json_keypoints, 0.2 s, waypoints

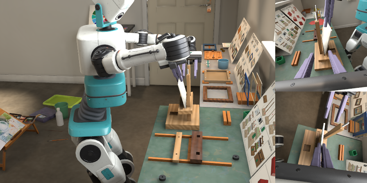R 410 -2 225, 35 38 -86, 93 -26 26, 4. L 497 133 187, -24 -83 -50, -96 27 0, 50. Base. Camera 62 -1485 796, 8 92 -38, 99 -11 -4
{"right": {"points": [368.9, -47.5, 327.5, 399.3, 1.4, 221.6, 421.6, -4.8, 227.8]}, "left": {"points": [525.2, 233.5, 246.9, 463.1, 143.0, 187.0, 530.5, 123.8, 187.1]}, "base": [0.0, 0.0, 0.000]}

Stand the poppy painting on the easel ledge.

{"right": {"points": [389.9, -54.2, 329.0, 412.2, -3.1, 222.2, 431.3, -8.4, 225.5]}, "left": {"points": [524.9, 233.4, 247.0, 463.1, 142.8, 187.0, 530.6, 123.8, 187.1]}}
